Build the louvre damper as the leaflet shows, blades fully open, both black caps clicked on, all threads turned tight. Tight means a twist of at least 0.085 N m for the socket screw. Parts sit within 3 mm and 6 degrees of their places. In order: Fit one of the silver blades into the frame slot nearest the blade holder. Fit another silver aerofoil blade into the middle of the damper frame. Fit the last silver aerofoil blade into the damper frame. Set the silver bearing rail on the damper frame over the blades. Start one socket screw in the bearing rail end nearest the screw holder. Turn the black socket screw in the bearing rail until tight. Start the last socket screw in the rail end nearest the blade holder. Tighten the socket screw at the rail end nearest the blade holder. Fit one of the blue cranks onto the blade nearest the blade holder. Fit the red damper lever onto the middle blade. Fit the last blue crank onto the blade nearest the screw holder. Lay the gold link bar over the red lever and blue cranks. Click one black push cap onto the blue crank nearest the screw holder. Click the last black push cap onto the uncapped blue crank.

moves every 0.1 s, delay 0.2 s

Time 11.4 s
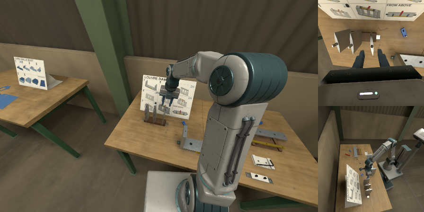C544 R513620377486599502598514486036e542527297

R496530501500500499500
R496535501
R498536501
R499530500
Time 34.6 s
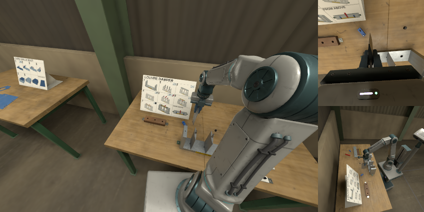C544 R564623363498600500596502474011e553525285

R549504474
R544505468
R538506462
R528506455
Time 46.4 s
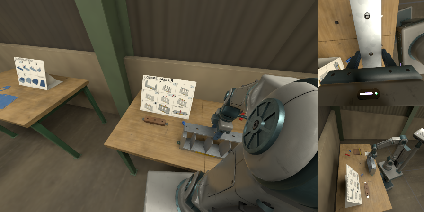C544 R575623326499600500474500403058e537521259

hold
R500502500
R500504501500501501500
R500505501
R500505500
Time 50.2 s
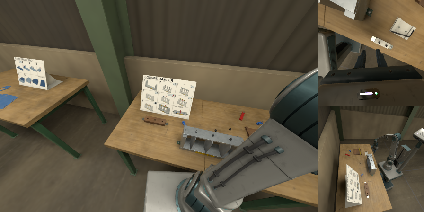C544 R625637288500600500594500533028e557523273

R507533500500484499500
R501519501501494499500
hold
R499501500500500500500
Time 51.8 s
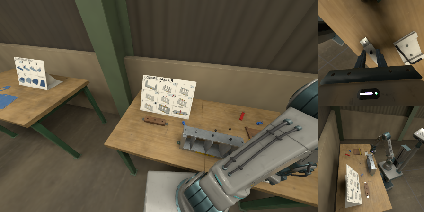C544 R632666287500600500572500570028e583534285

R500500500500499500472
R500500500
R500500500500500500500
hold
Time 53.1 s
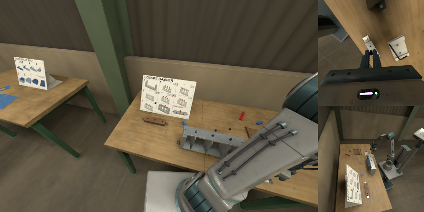C544 R631649290501600500560499580009e572528280

R476458532500469501500
R475459533500469501500
R475460534500468501500
R474465535500465500500
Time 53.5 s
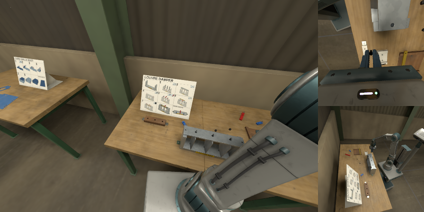C544 R622631302500600500522500598009e557523272

R475475533500464500500
R482495523500471501500
R491512512500480501500
R498514505500490501500
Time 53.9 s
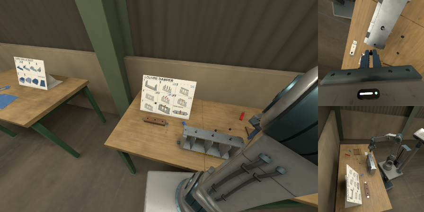C544 R612618315500600500474500597009e548521267

R499506502
hold
R500500499501500500500
hold
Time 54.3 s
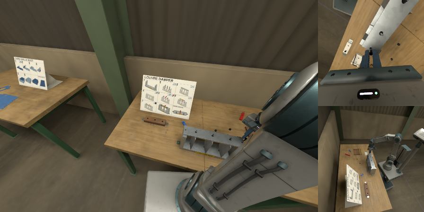C544 R610622317499600500462500592009e549522269

hold
hold
R500505500
R500509500
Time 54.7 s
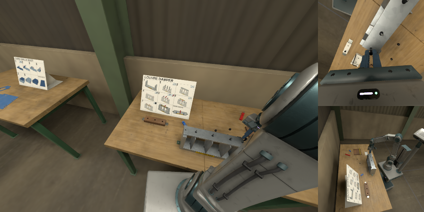C544 R610622317499600501461499592009e549521269

R500510500
R500507500
R500506500500500499500
R500506500
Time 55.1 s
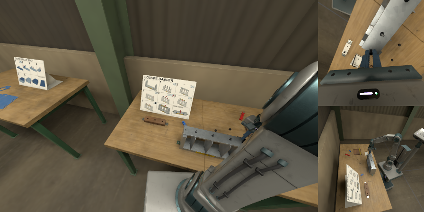C544 R610625317499600500462499592009e550522270

R500506501
R500505501
R500505500
R500504500
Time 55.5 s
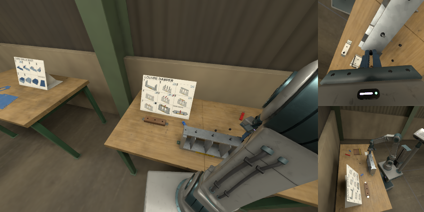C544 R610628317500600500462500592009e551522271

hold
R500501501
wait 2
R500501501500523500500
R500501501500546500500
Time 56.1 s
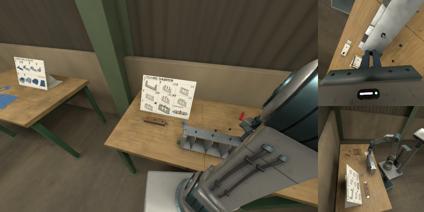C544 R610629317500600500462500592009e551522272

R500501501500558500500
R500501501500559500500
R500501501500560500500
R500501500500560500500
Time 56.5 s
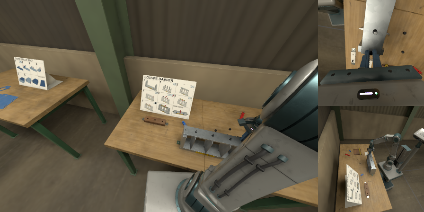C544 R610629317500600500510500599009e551522272

R500501500500560500500
R500501500500559500500
R500501500500559500500
R500501500500559500500
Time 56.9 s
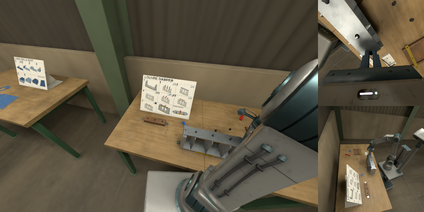C544 R610629317500600500581500559009e551522272

R500501500500560500500
R500501500500560500500
R500501500500559500500
R499501500500559500500
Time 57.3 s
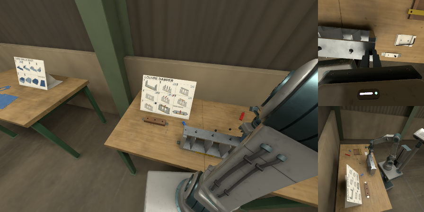C544 R611629317500600500598500481009e551522272

R499501500500559500500
R499501500500559501500
R499501500500559501500
R499501500500559500500
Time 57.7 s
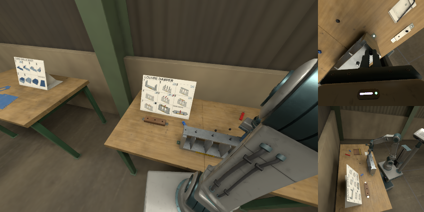C544 R611629317501600500552500415009e551522272

R499501500500559500500
R499501501500559500500
R499501501500559500500
R499501501500559500500
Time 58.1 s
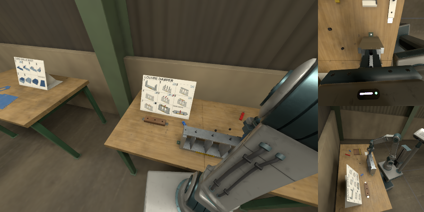C544 R611629317500600500483500402009e551522272

R499501501500559500500
R499501501500559500500
R499501501500559500500
R499501501500559500500
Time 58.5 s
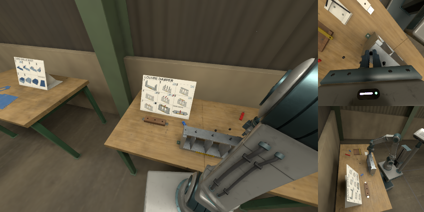C544 R611629317500600499411500455009e551522273

R500501501500559500500
R500501501500555500500
R500500501501536500500
R500500501501515500500
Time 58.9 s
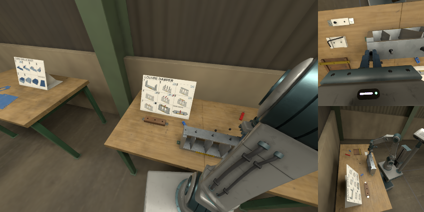C544 R611629317500600499407500535009e551522273

hold
hold
R500500501500500500512
hold
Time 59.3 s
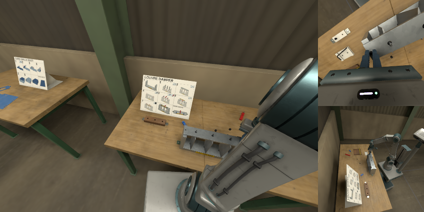C544 R610629317500600500423500563009e551522273

hold
hold
R500500500500496500500
R500500500500477500500
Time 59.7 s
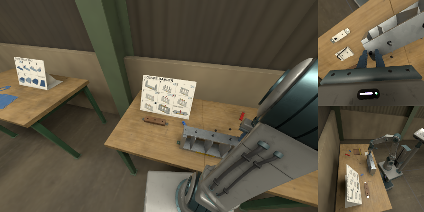C544 R610629317500600500423500563021e551522273

R500500500500456500500
R500500500500444500500
R500500500500442500500
R500500500501441500500
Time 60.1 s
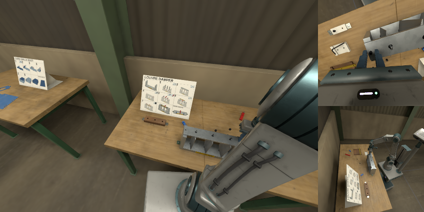C544 R610629317500600500411500546021e551522273

R500500499501441500500
R501500499500441500500
R500500500500442500500
R500501501500442500500
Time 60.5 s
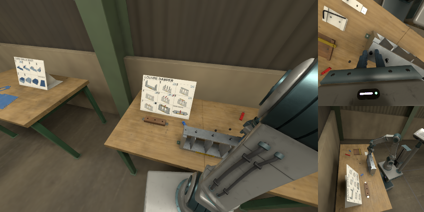C544 R610629317500600500406500467021e551522272

R500500500500441500500
R500500500500441500500
R500500500500441500500
R500500500500441500500
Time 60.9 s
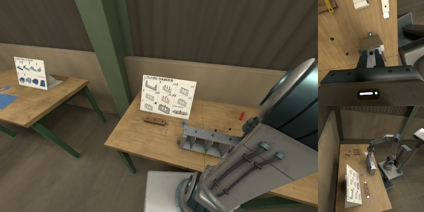C544 R611629317500600500469500405021e551522273

R500500500500441500500
R500500500500442500500
R500500500500442500500
R500500500500441500500
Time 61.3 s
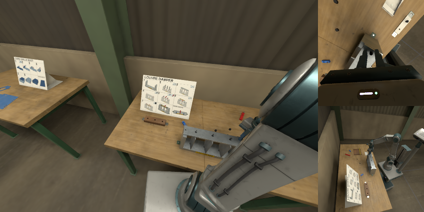C544 R611629317500600500540500408021e551522272

R500500500500441500500
R500500500500441500500
R500500500500441500500
R500500500500441500500
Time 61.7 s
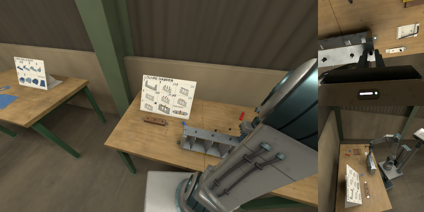C544 R610629317500600500597500476021e551522272

R500500500500442500500
R500500500500442500500
R500500500500441500500
R500500500500441500500
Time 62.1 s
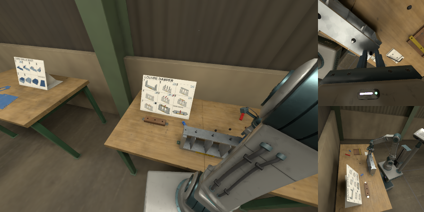C544 R610629317500600500589500546021e551522272

R500500500501441500500
R500500500501441500500
R500500500500445500500
R500500500500464500500
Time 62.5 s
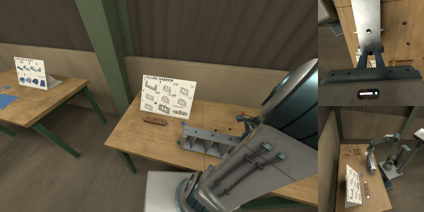C544 R610629317500600500526500596021e552522272

hold
hold
R500499499500500500480
hold
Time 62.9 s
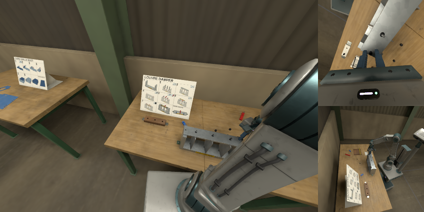C544 R610629317499600500465500594021e552522272

R500500500
hold
R500500500500504500500
R500500500500523500500
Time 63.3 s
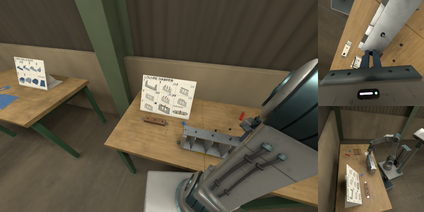C544 R611629317500600500464500593009e552522272

R500500500500544500500
R500500500500556500500
R500500500500559500500
R500500500500559500500
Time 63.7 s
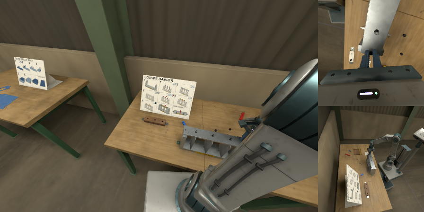C544 R611629317500600500504500600009e552522272

R500500500500559500500
R500500500499558500500
R500500500499558500500
R500500500500559500500
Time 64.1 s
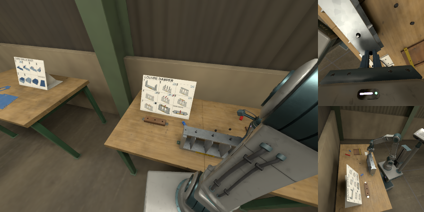C544 R611629317500600501576500565009e551522272

R500500500500559500500
R500500500500559500500
R500500500500558500500
R500499500500559500500
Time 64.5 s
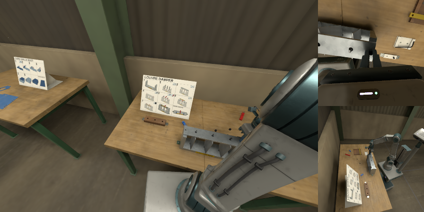C544 R611629317500600500599500489009e551522272

R500499500500559500500
R500499500500559500500
R500499500500558500500
R500499500500559500500
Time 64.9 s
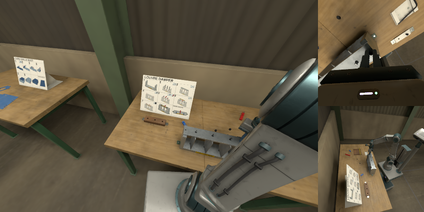C544 R611629317500600500559500419009e551522272

R500499500500559500500
R500499500500559500500
R500499500500558500500
R500499500500559500500
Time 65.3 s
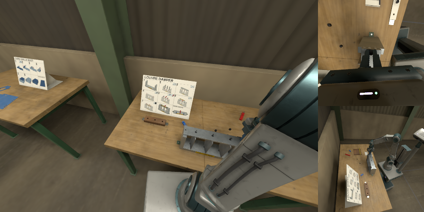C544 R611630317500600500481500402009e551522273

R500499500500559500500
R500499500500559500500
R500499500500558500500
R500499500500559500500
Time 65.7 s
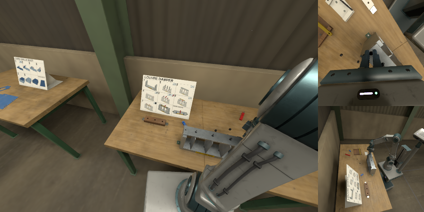C544 R611630317500600500415500447009e551522273

R500499500500559500500
R500499500500559501500
R500499500500555501500
R500499500500536500500
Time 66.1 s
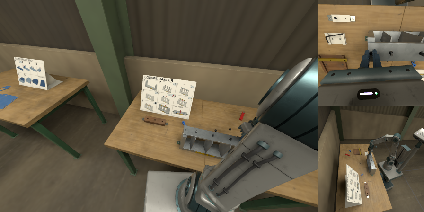C544 R611630317500600500401500516009e551522273

hold
hold
hold
R500499500500500500511
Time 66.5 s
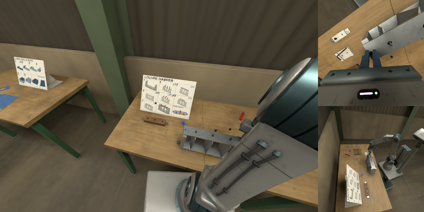C544 R610630317500600500423500563009e551522273

hold
hold
hold
R500500500500488500500
R500500500500466500500
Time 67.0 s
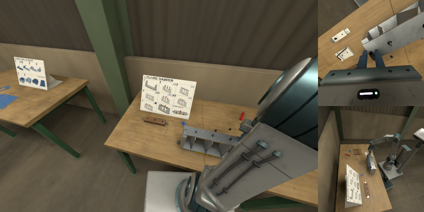C544 R611629317500600500423499563020e551522273

R500500500500448500500
R500500500500442500500
R500500500500441500500
R500500500500441500500
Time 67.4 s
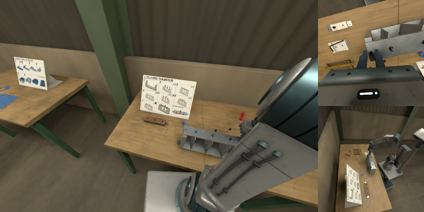C544 R611629317500600500404500528020e551522273

R500500500500441500500
R500500500500442500500
R500500500500442500500
R500500500500442500500
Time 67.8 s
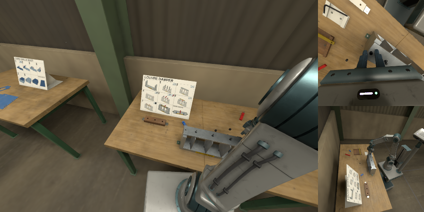C544 R611629317500600500414500449020e551522273

R500500500500441500500
R500500500500441500500
R500500500500441501500
R500500500500441501500
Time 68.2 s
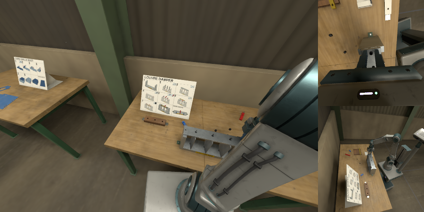C544 R611629317500600500479500402020e551522273

R500500500500441500500
R500500500501441500500
R500500500500442500500
R500500500500442500500
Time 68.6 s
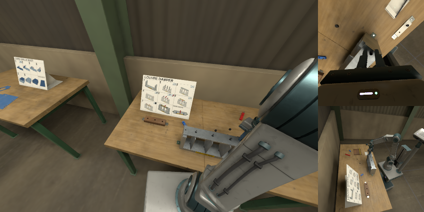C544 R611629317500600500558500418020e551522273

R500500500500441500500
R500499500500441500500
R500500500500441500500
R500500500500441500500
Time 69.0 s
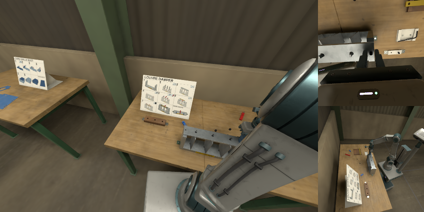C544 R611629317500600500599500486020e551522272

R500500500500442500500
R500500500500442500500
R500500500500441500500
R500500500500441500500
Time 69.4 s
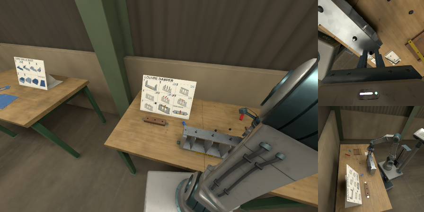C544 R611629317500600500583500555020e551522272

R500500500501441500500
R500500500501441500500
R500500500500454500500
R500500500500476500500
